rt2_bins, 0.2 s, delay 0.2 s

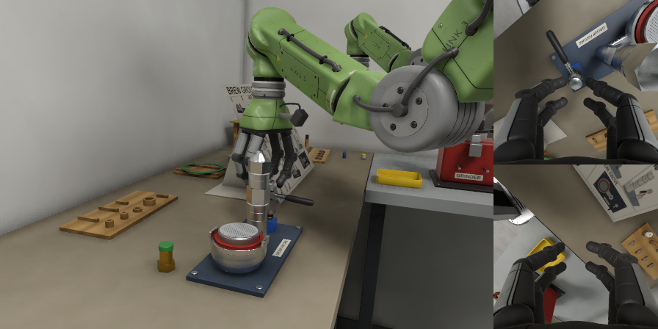R 404 -424 170, 0 0 -100, 90 -43 0, 31, tips 18 -23 146, 18 24 147, -18 24 147, -18 -24 147. L 365 103 101, 0 0 -100, 28 96 0, 27, tips 19 22 147, 18 -21 146, -18 -21 147, -18 21 146. Base. Camera -9 682 287, 57 -79 -22, -81 -59 3

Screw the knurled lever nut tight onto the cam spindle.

0 128 128 128 128 128 128 192 128 128 128 128 128 128 128 128 128 128 128 128 128 128 128 128 128 126 229 128 126 126 128 131 126 128 131 126 128 125 126 128 128 128
